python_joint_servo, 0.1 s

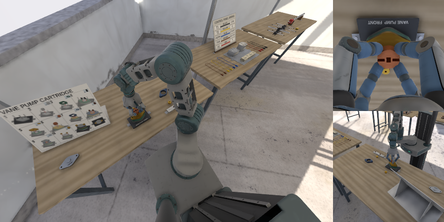R joints 28 -67 13 115 -1 51 -18, 472 145 108, 1 1 -100, 53 85 1, 34, tips 0 -27 157, 27 0 157, 0 26 157, -26 0 157. Torso joints 578. Base. Camera 5 134 719, 51 -23 -83, -41 -91 0
arm.servo_j([0.486, -1.177, 0.232, 2.002, -0.012, 0.895, -0.313])
arm.gripper.move(0.034)
arm.move_thumb(0.000, -0.027, 0.157)
arm.move_index(0.027, 0.000, 0.157)
arm.move_middle(0.000, 0.026, 0.157)
arm.move_ring(-0.026, 0.000, 0.157)
torso.move(0.578)
base.move(0.000, 0.000, 0.000)

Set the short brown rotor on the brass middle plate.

arm.servo_j([0.487, -1.177, 0.243, 2.008, -0.011, 0.878, -0.313])
arm.gripper.move(0.020)
arm.move_thumb(0.000, -0.013, 0.151)
arm.move_index(0.005, 0.000, 0.146)
arm.move_middle(0.000, 0.006, 0.147)
arm.move_ring(-0.006, 0.000, 0.147)
